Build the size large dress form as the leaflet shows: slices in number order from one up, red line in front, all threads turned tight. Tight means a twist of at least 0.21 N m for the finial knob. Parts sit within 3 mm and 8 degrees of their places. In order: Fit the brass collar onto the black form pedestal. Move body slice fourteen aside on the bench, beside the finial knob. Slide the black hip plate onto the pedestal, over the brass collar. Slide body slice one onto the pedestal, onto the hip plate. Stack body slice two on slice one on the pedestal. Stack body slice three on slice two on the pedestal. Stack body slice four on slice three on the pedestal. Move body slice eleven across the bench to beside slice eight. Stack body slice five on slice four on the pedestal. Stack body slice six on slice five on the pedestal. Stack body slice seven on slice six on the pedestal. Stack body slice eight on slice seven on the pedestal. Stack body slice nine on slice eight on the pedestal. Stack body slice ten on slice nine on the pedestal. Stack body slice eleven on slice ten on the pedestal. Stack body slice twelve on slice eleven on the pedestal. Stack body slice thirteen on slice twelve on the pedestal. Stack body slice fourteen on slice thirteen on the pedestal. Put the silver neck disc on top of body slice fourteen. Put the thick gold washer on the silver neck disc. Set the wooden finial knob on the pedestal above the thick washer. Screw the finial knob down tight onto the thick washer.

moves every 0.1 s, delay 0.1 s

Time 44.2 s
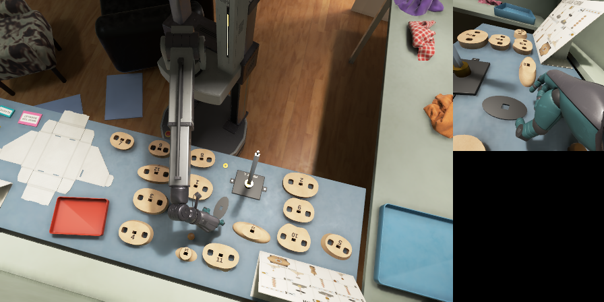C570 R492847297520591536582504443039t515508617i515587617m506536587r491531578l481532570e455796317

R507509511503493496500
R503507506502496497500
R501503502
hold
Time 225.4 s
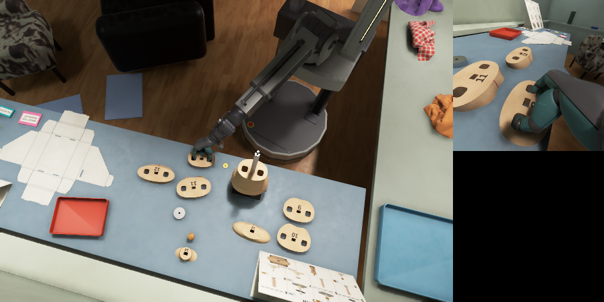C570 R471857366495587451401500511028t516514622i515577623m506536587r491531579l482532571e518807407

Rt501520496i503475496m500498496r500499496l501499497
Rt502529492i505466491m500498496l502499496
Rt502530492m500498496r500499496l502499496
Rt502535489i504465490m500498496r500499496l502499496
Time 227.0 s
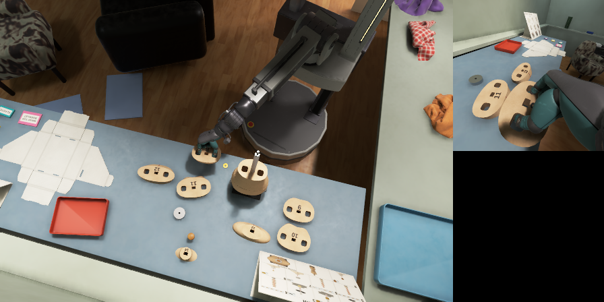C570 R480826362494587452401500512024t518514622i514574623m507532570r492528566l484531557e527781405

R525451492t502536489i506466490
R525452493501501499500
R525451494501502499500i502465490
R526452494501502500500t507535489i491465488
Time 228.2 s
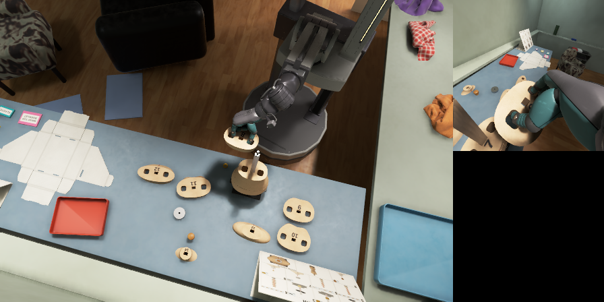C570 R517766357491589456402500520023t526515622i516573623m507533570r492528565l484531557e559731398

R533465490501501499500
R524466488501501499500
R513472489
R504480492
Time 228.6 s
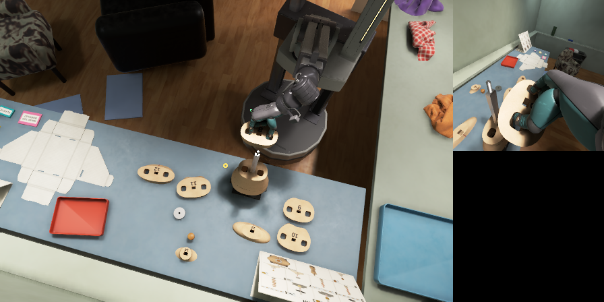C570 R532750354490590458403500522023t520515622i517574623m507533570r492528565l484531557e570718394

R500488495500500500500
R499495497i503464489
R498499499
hold
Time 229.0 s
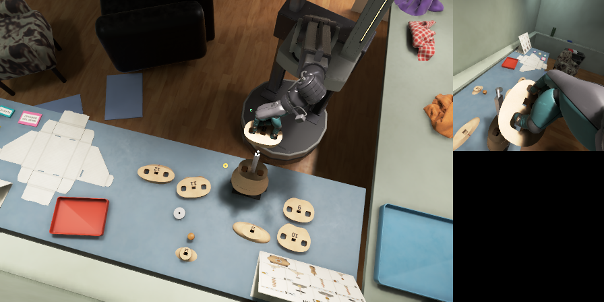C570 R533744352490590458403500523023t520515622i516574623m507533570r492528565l484531557e571713391

hold
hold
R499492500t500534489i506465490
R499484499501499500500
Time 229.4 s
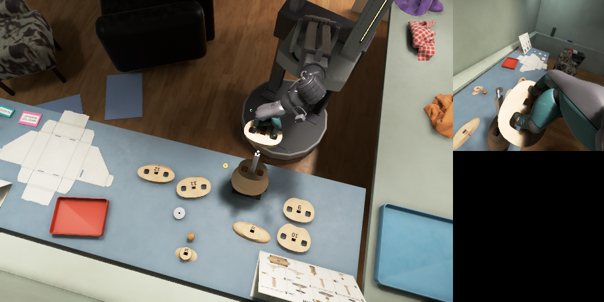C570 R533744352490590458403500522023t520515622i514574623m507533570r492528565l484531557e571713391

R497476495502498500500
R495474488502497501500t499534489
R493481479501497501500
R491492471501497500500
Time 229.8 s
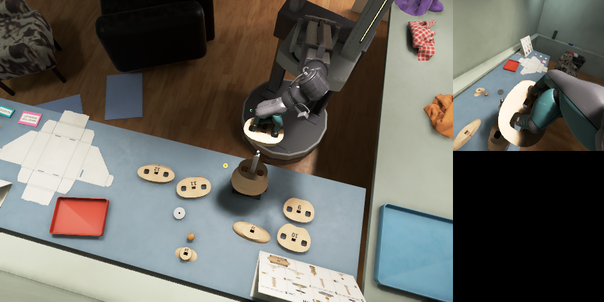C570 R532734349491591460402499519023t519515622i514574623m507533570r492528565l484531557e570705389

R491500469
R492503473
R494506483
R496508493t499534489
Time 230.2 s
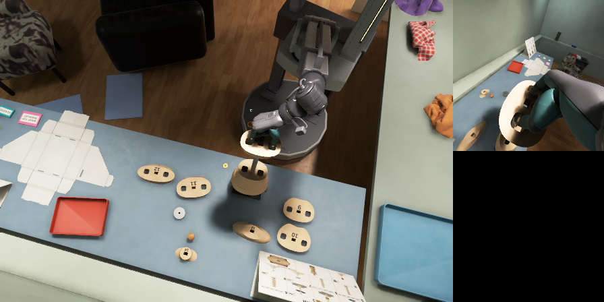C570 R529734337492592461402499517023t518515622i515574623m507533570r492528565l484531557e567702377

R498510499
R499512500
R499516500
R499517500
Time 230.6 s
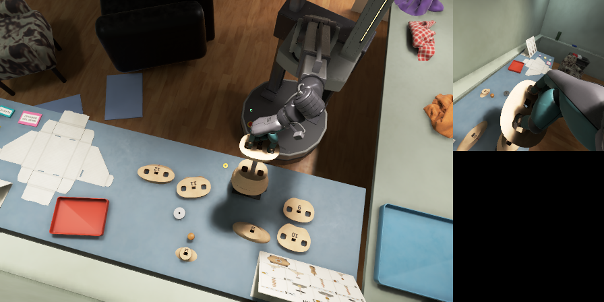C570 R529739336492591460402499517023t516515622i515574623m507533570r492528565l484531557e566706376

R499512501
R498505501
hold
hold
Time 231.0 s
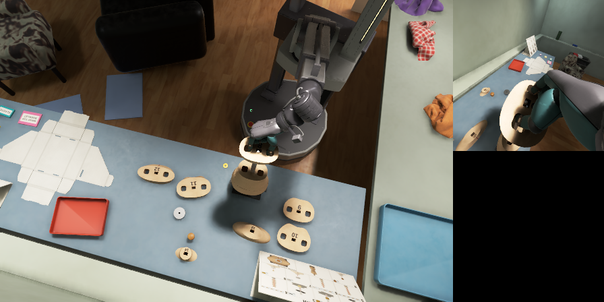C570 R529743335492591460402499517023t516515622i515574623m507533570r492528565l484531557e567710376

R499501501500502500500
R499501501500504500500
R499502501
R498503501500502500500
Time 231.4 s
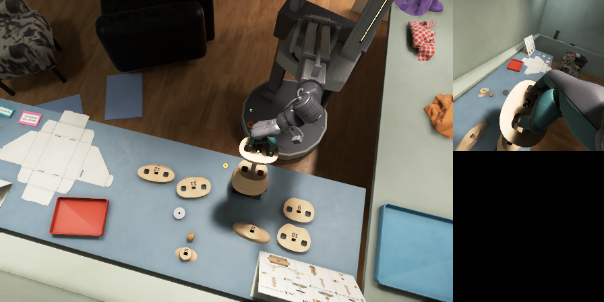C570 R529744335490591460402499520023t516515622i515574623m507533570r492528565l484531557e567711375

R498505502500502500500
R499506502
R499504501
hold
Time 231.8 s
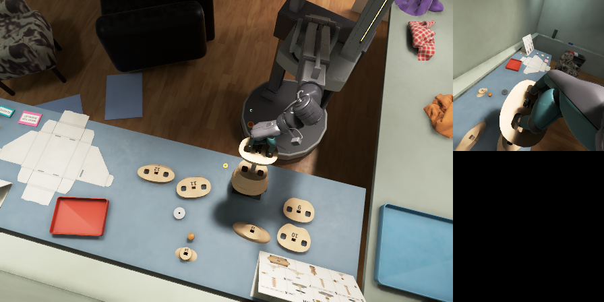C570 R529746335490591460403498522023t516515622i515574623m507533570r492528565l484531557e567713375

hold
R499508501
R499519501
R498533501
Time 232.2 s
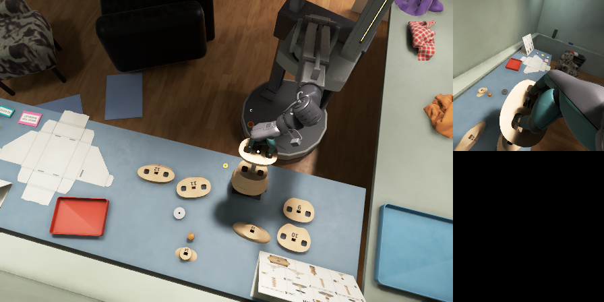C570 R529749335489591461403498522023t516515622i515574623m507533570r492528565l484531557e567714375

R499544501
R499552501
R499555501
R499555501
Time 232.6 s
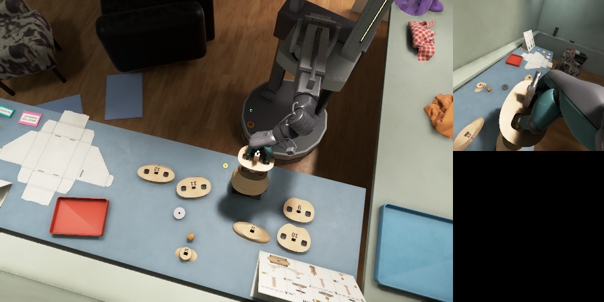C570 R529768335489591460403498522023t516515622i515574623m507533570r492528565l484531557e568729375

R499553501
R499545501
R499535501
R499525501
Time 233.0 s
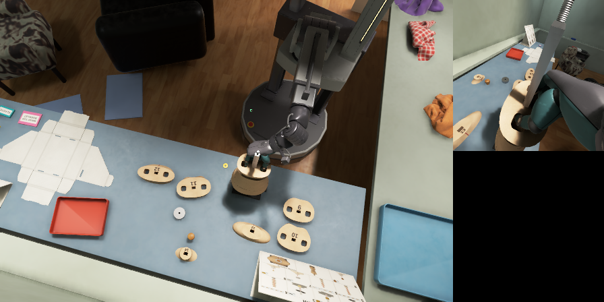C570 R529789335489591460403498522023t516515622i515574623m507533570r492528565l484531557e568747376

R499517501t501526493i504472494
R499509501t500509499i501490499r500500499l500500501
R499504501t500499500i499500500r500500501l500500501
Ri499500500r499500500l501500500
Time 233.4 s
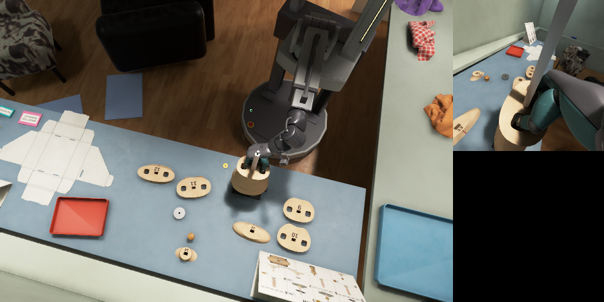C570 R529795335489591461403499523025t517514622i515575623m507533570r492528565l483531557e568754376

Rt499500500i500501500r500500499l501500500
Rt499500500r500500499
Rt499498500i500502500
Rt498495499i500506499m500500504r500500503l500500502
R499498501t498494499i500510499m499501510l499500508
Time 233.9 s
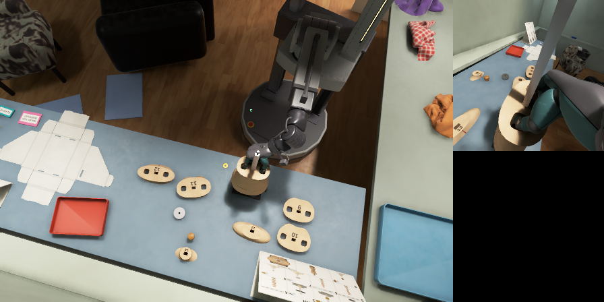C570 R529795335490591461403499523029t517512623i515578623m507533570r492528565l484531556e568754377

R499494502t497495499i500506499m499502509r499502507l499500507
R501487506t497492499i500506499m499503509r499502506l499501510
R503479510t497492499i500505499m500503508r499501505
R513473515t498493500m500502507r500501503l500501505
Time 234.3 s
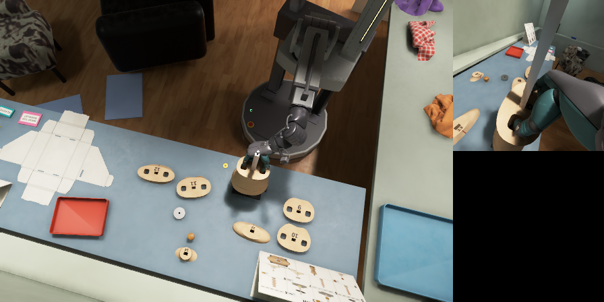C570 R529791337490591461403499522041t515505621i515587622m506535581r492530573l482531565e568751378

R525470518t500498500r500501503
R538477514499500500500t501503501l500501502
R546488507r500501502l500501502
R549500496499500500500t501503500l500501502
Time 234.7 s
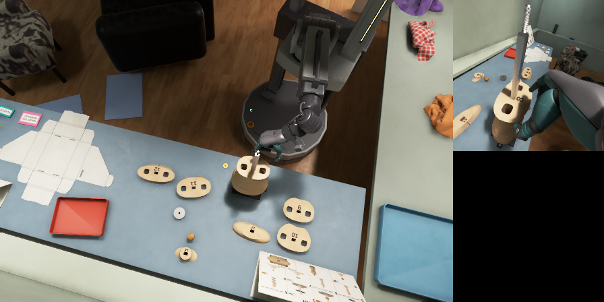C570 R542780344489591460403498522046t514502622i515590622m507536586r492531577l482532569e577743385

R548510487499500499500t501502500
R545519478499500499500
R539525473498500499500
R534529470
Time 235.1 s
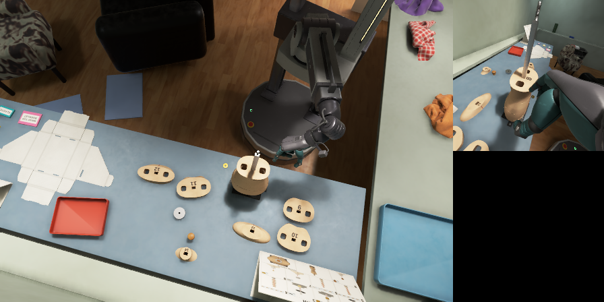C570 R562785337489590458403499523044t515505622i515590622m507536586r492531578l482532570e594745382

R529532469499500499500
R525535469498500500500
R523538469498500500500
R521540471498500499500
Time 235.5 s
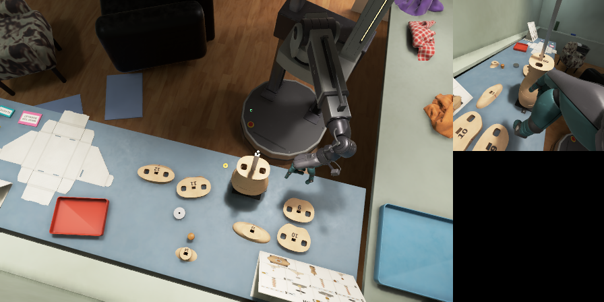C570 R575800324488589456403499524044t515505622i515590622m507536586r492531578l482532570e605757370

R518542473498500499500
R516544476
R514545479498500500500
R512548484
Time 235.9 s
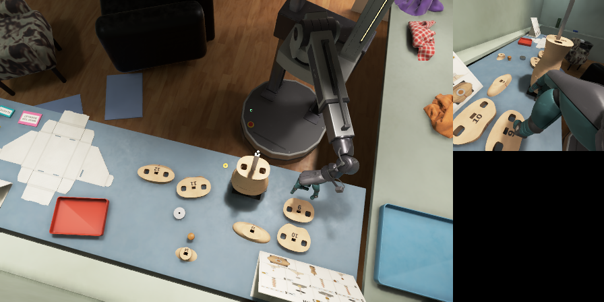C570 R583818313488588454403499524044t515505622i515590622m507536586r492531578l482532570e612772359

R510550488499500499500
R508547492499500499500
R505542496
R502532497499500500500
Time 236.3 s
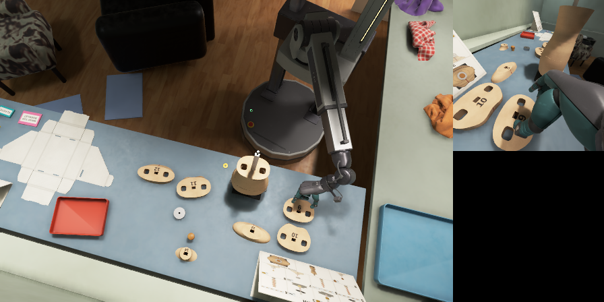C570 R588839308487587452403500525044t515505622i515590622m507536586r492531578l482532570e617790353

R500523497
R499512498
R499505500500500499500
R499501500
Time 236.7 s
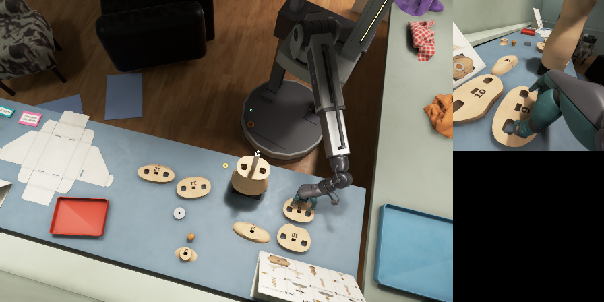C570 R588848307487586451403500525044t515505622i515590622m507536586r492531578l482532570e618800352

hold
hold
R499500500
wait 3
R500500501
hold
hold
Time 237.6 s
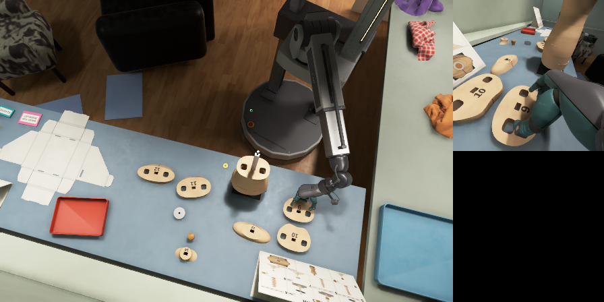C570 R588848308488587451403500525044t515505622i515590622m507536586r492531578l482532570e617800352

hold
R497505498
R496511496
R496515494500499500500
R496516494
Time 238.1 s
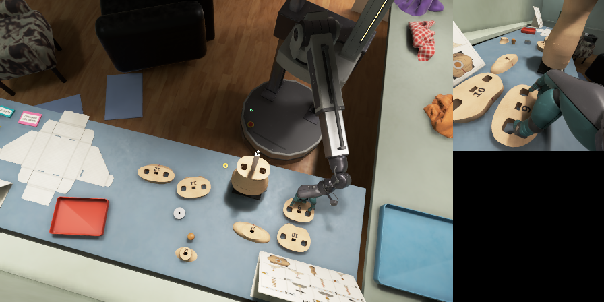C570 R588850307488587451403500525044t515505622i515590622m507536586r492531578l482532570e617802351

R496515494
R497512494i500489501
R498509495t499504500i500486501
R498507496t499508500
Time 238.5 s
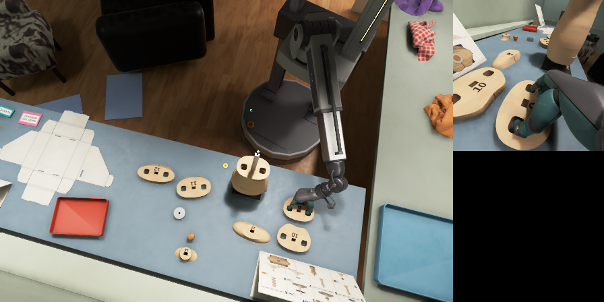C570 R587857304488587451403500524043t516505622i515588622m507536586r492531578l482532570e616807349

R498505497t499511500i500496500
Rt499506500
Rt500508500i501485500m500499499r500500498l501500499
Rt501520498i503472497m500498496r500499496l501499496
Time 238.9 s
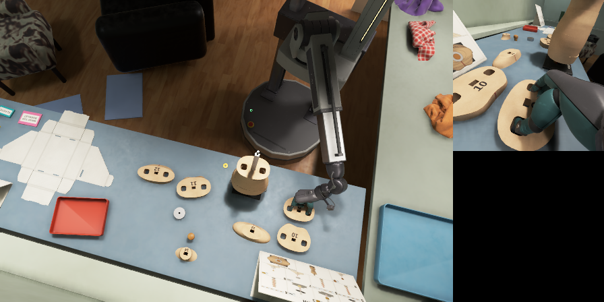C570 R587857304488587452403500524036t515509622i515582623m507536586r492531578l482532570e616808347

Rt502530494i504463492l502499496
Rt502531494i504465493m500498496r500499496l502499496
R500503498i504467493m500498496r500499496l502500496
R500498499m500498496r500499496l501499496
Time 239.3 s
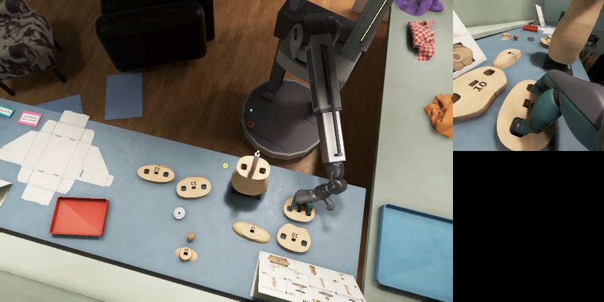C570 R586857304488587452403500524033t515508623i514578623m507534583r492530575l483531566e616808347

R499489499m500499496r500499496l501499496
R498475500t501532493m500499496r500499496l500499496
R497463501m500499496r500499496
R494453503m500499496r500499496l500500498
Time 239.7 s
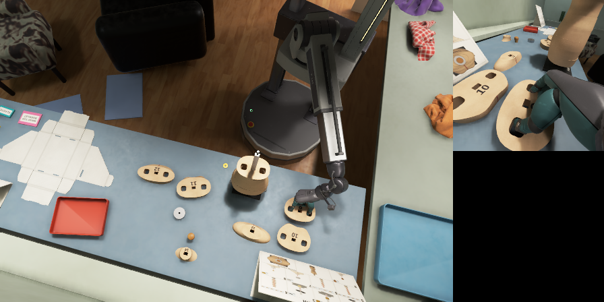C570 R586853303488587452403500524032t516508623i515578623m507533578r492529570l484530561e616804348

R489448506501500500500m500499496r500499496l500501498
R485446508
R484447509m500500497r500500497
R483447509501500500500
